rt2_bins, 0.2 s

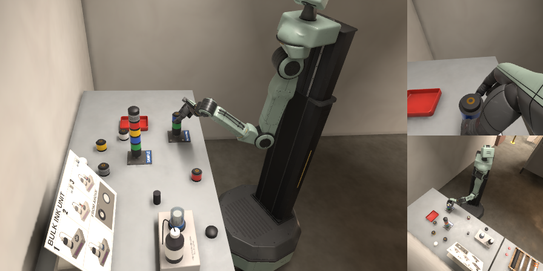R 415 -336 132, 48 -41 -78, -64 -77 0, 30, tips 21 22 149, 19 87 150, 8 54 76, -13 51 67. Base. Camera 1097 879 1106, -45 -65 -61, -85 52 8

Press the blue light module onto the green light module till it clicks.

0 124 132 134 128 128 128 189 128 127 128 128 128 128 128 128 128 128 128 128 128 128 128
